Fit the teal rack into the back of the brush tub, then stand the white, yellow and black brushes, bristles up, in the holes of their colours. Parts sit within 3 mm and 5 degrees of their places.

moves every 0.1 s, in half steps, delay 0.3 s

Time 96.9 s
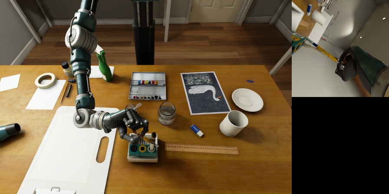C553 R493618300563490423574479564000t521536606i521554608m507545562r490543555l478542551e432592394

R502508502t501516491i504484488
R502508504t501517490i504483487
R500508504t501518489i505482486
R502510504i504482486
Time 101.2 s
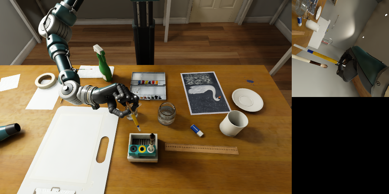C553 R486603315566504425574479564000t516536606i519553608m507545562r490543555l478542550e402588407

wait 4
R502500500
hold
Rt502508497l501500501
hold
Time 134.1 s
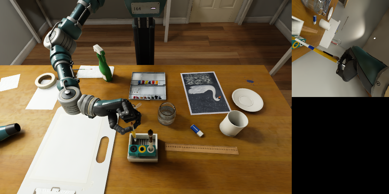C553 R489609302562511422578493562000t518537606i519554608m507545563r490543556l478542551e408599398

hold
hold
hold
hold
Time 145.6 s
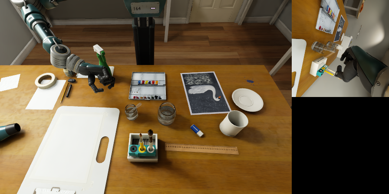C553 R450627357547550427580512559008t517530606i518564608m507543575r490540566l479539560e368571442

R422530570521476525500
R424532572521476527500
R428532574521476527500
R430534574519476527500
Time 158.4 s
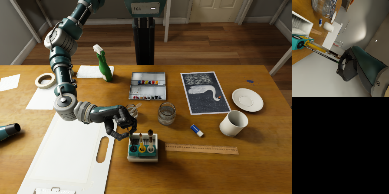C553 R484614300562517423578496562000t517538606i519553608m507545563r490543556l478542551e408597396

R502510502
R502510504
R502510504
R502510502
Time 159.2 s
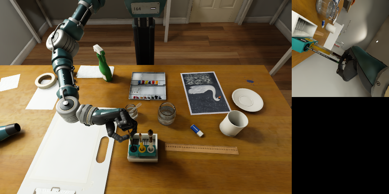C553 R484619300562517423578497562000t517538606i519553608m507545563r490543556l478542551e410599396

R502510504
R502510504
R502510502
R502510502
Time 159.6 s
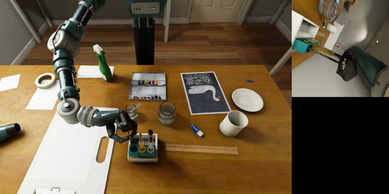C553 R484622300562517423578497562000t517538606i519553608m507545563r490543556l478542551e410600396

R502510502
R502510504
R502510504
R502510502
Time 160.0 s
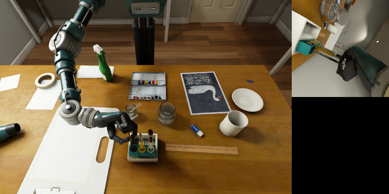C553 R484624300562517423578497562000t517538606i519553608m507545563r490543556l478542551e411601397

R502510502
R502510502
R502510504
R502510504
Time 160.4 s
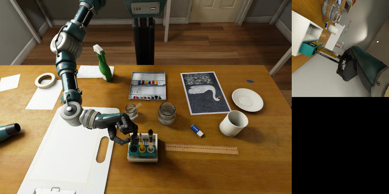C553 R484627300562517423578497562000t517538606i519553608m507545563r490543556l478542551e412602397

R502510504
R502506502
R502504502i505481482
R502502502
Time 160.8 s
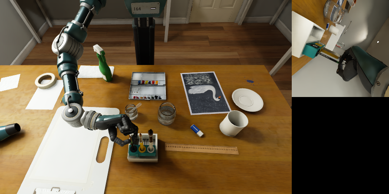C553 R484629300562517423578497562000t517538606i519553608m507545563r490543556l478542551e413603397

R502504502
R502504502
R502504502
R502498502
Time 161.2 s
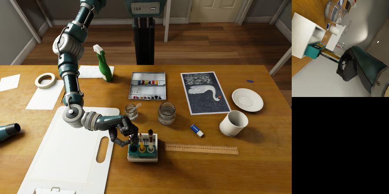C553 R484630300562517423578497562000t517538606i519553608m507545563r490543556l478542551e413603397

Rt503516492
hold
hold
hold
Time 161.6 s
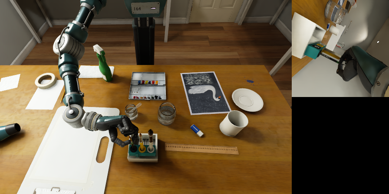C553 R484630300562517423578497562000t517538606i519553608m507545563r490543556l478542551e414603396

hold
R500496504
R500494504498500500500
R502494504
R502498504498500500500
R502500504
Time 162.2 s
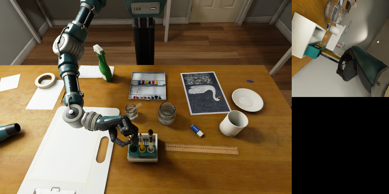C553 R484630300562517423578497562000t517538606i519553608m507545563r490543556l478542551e413603397

R502502504
hold
R502502502
hold
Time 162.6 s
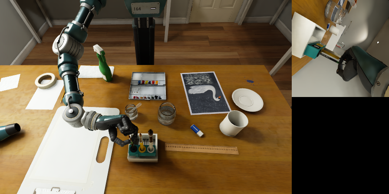C553 R484629300562516423578497562000t517538606i519553608m507545563r490543556l478542551e413603397

hold
hold
hold
hold
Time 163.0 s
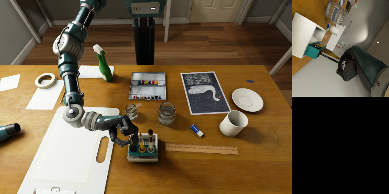C553 R484630300562516423578497562000t517538606i519553608m507545563r490543556l478542551e413603397

R502502504t502508497i503489492
R500502504t501500500i500499500
R500504504t500499500i500501500
Rt500498500i500502500
R500504504t500498500i500502500
Rt500497500i500503500
R498498506t500493500i499509499m500499504r500498504l500500502
R498496508t500495500i499508499m500500506r500499504l501498505
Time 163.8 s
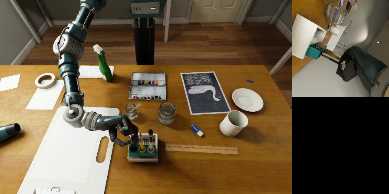C553 R484631300562516423578497562000t517536606i519555609m507545563r490543556l478542551e413604397

R493498512t500498500m499500506r500497504l500499503
R489496517m499500506r500499505l500498505
R487494521m500499504r500499505l500499504
R487494523m500499504r500501503
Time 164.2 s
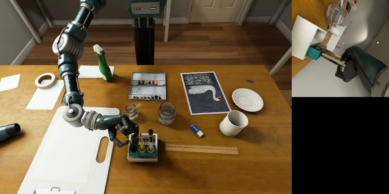C553 R483631302562516423578497562009t517531606i518563608m507545569r490541560l479541555e411604398

R487496521m500500502r500500502
R489498517m500500501l500500501
Ri500499500
hold
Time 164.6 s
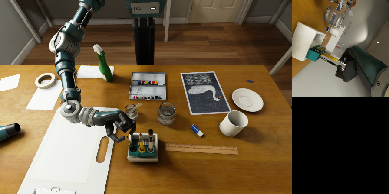C553 R480630306562516423578498562008t517531606i518564608m506544574r490540565l478540558e406604402

hold
hold
hold
R506498498
R510498491502500498500
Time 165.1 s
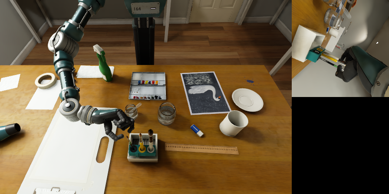C553 R479630306562516423578497562007t517531606i518563608m506544574r490540566l478540559e405604403

R515498485
R517498479504502496500
R517498477504502496500
R517498479504502496500
R513498485
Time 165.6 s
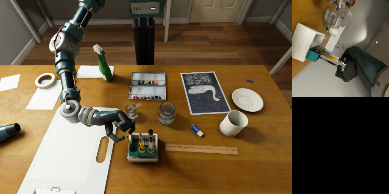C553 R481630304562516423578496562007t517531606i518563608m506544574r490540566l478540559e409604400

R510500493502500498500
hold
R502498500
hold
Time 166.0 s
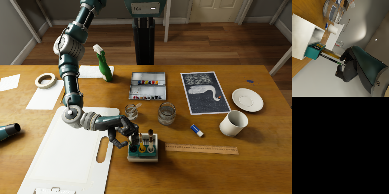C553 R483630299562516423578492561007t517531606i518563608m506544574r490540566l478540559e414604397

hold
Rt500502500i500497500
Rt500505500i500495500
hold
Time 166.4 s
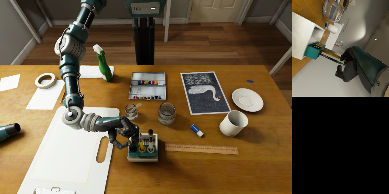C553 R484630299562516423578491562007t517531606i518563608m506544574r490540566l478540559e415604396

Ri501495500
Ri501495500
Rt500501500i501495500
Rt500502500i500495500
Rt500498500i500499499
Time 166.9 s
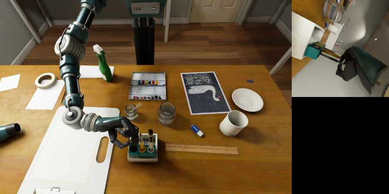C553 R484630299562516423578491562000t517536606i519557608m506544574r490540566l478540559e415604396

Rt500501499i500498498m500500499r500500499
Rt501502498i501497497m500500497r500500497l501500497
hold
Rt501503499i501496499m500500497r500500497
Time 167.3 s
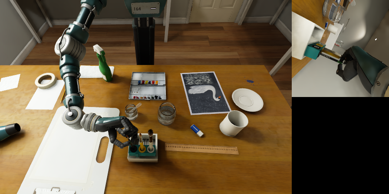C553 R484630299562516423578491562000t517536607i519554608m506544574r490540566l478540559e415604396

Rt500503499m500500497r500500497l500500498
Rm500500497l500500498
Rt500503499i500497498m500500497r500500497l500500498
Rt500503499i500497498m500500497r500501498l500501498
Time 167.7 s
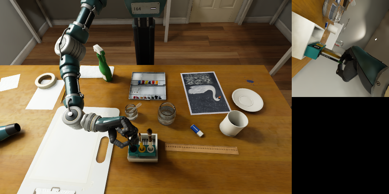C553 R484630299562516423578491562000t518537606i520552608m507544569r490540562l479540556e415604396

Rt500502499i500498499m500500499l500500499
Rt500499500i500500501m500500501r500500501l500500501
Ri500502501m500500502
Rt500498500i500503500
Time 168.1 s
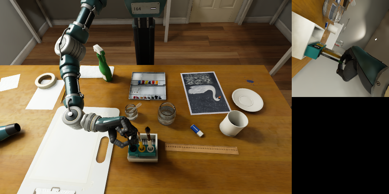C553 R484630299562516423578491562000t518539605i519550607m507544566r491540559l479540554e415604396

Rt500497500i500503500
Rt500496500i500503500
R502498504t500493502i499510500m500500502r500500502l500500501
Ri498511499m500499504l500500502
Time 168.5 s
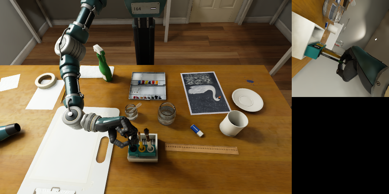C553 R484630299562516423578491562000t517537605i519553608m507544568r491540560l478540555e415604396

Rt500498500m500499505l500500503
Ri499502500r500500502l500500502
Rm500500502l500500502
R498498506r499500502
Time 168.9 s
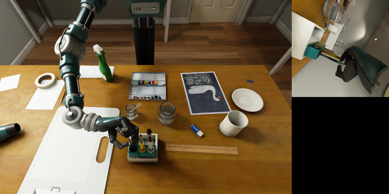C553 R484630299562516423578491562009t517530607i518564607m507543572r491540562l478540557e415604396

R495498510i500499500m500500501r499500502
R491498517r500500502
R489500521l501499501
R487500523
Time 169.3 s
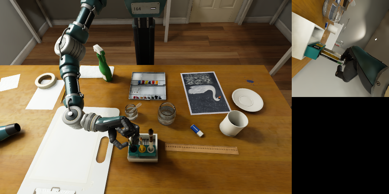C553 R483630300562516423578491562008t517531606i518564608m507543573r490540564l478540559e414604397

R485498523
R487498519
R491500515
hold
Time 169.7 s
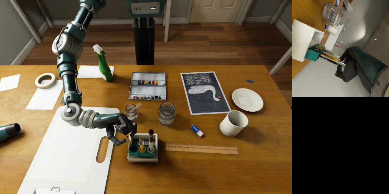C553 R480630303562516423578491561007t517531606i518564608m507543574r490540566l479539560e409605401

R500498504
hold
hold
hold
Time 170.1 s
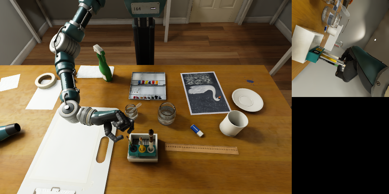C553 R478630306562516423578491562007t517531606i518564608m507543574r490540566l479539560e407605402

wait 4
Rt505502502i500503501m499500502
Rt526515502i498519510m499501517r500499508l500500502
Rt543532494i500548509m497533547r498511537l499501517
Rt541547480i504565493m497586541r493556553l492525541
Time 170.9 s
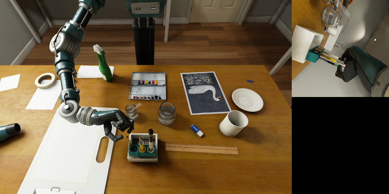C553 R478630306562516423578491562007t518531606i518564608m506543574r490540566l479539560e407605402

Rt519553470i510556480m499604507r493599525l481568533
Rt496544471i509530482m501574479r495586496l480580505
Rt487525483i505508493m501520488l488550490
Rt489509495i502498502m501500499l497517489
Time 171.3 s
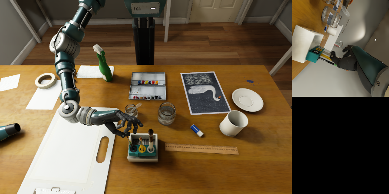C553 R478630306562516423578491562034t569578591i521632607m503623623r484595622l471566603e407605402

Rt495497506i502491508m500475515r500495504l500500499
Rt494488514i502482514m501422510r503445518l504474513
Rt487482517i502479515m501400471r506404491l514433504
Rt480481512i501479513m501427444r506414450l518425469
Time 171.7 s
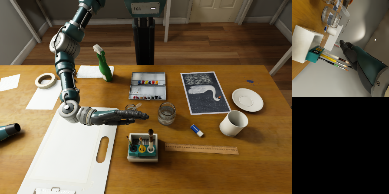C553 R478630306562516423578491562017t555601579i527634606m504630619r483633608l459615592e407605402

Rt483487508r503459439l511451453
Rt491494502l507487465
Rt497497500m500500493
Rt499498500m500501494l501501495
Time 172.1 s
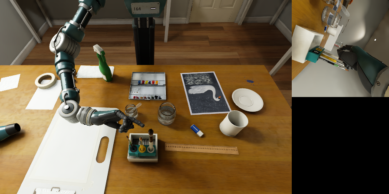C553 R478630306562516423578491562000t535580595i529611621m505540570r490537564l477536564e407605402

R498492502504502502500m500501496l501501498
R494482500510504505500t500499500l501500498
R492470498519506511500l500500498
R490464497527508515500
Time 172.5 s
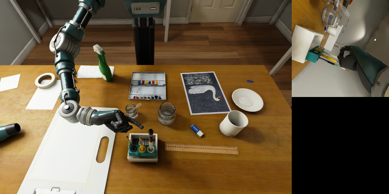C553 R478630306562517423579491561000t533578595i528610622m505540564r490538559l478537557e406605402

R490460497531510514500l500501499
R490460497533512516500
R492460496533512516500
R492460494533512516500
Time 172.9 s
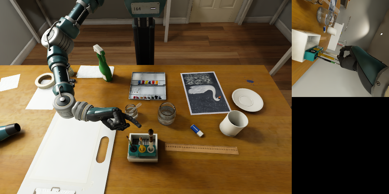C553 R476624305555536425583488555000t533578594i528610622m505540564r490538559l478537555e401595401

R492464492533512516500
R492462492533512516500
R489464489531512516500
R489468483527512515500
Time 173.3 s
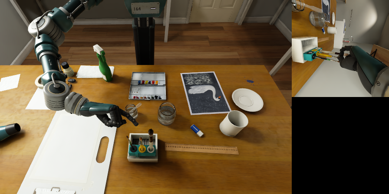C553 R473617303544559432589485544000t533578594i528610622m505540564r490538559l478537555e399582397

R489476479523510513500
R491482478519508511500
R493488486512504507500
hold
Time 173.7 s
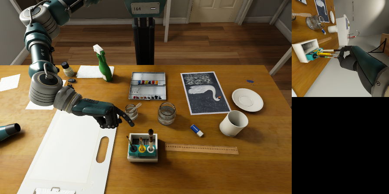C553 R470611300532575442593486534000t533578594i528610622m505540564r490538559l478537555e403571392

R500498502
hold
hold
Rt499498503i499500500
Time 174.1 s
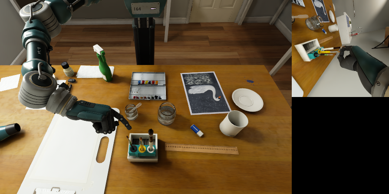C553 R469610298529579446594487531000t533578594i528610622m505540564r490538559l478537555e406569390

Rt498483518i496499501m500500502r500500501
Rt492449532i491497502m500501505r500500502l500501501
Rt488424526i491496502m501502507r500501505l500501503
Rt486437512i492496501m501501506l501501503
Rt489456497i495498500m500502505l501500502
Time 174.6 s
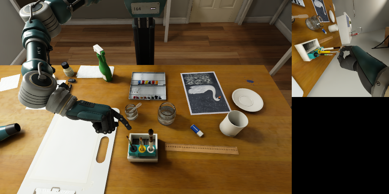C553 R469610298529579446594487531000t532569606i526610622m505540565r490538559l478537555e406569390

Rr500500502l501500501
Ri499500500r500501502l500500501
Rl500501501
hold
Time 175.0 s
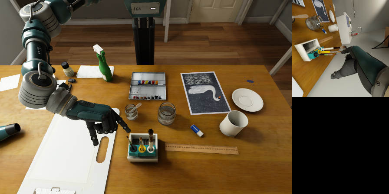C553 R469610298529579446594487531065t517494625i516606623m506543573r490539564l479538558e406569390

Rr500501501l500501501
hold
hold
hold
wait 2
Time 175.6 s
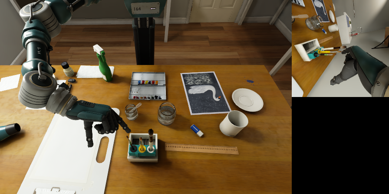C553 R469610298529579446594487531071t515488623i515606624m506543574r490540566l478539560e406569390

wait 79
R506506502
R510514497
R516522493
R520526491
R520530491
R519528489
R515526489
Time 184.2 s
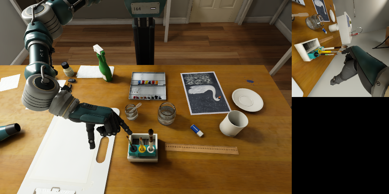C553 R471614297529579446594487532071t515488623i515606624m506543574r490540566l478539560e409571388

R514522491
R510516495
R510510497
R506506502
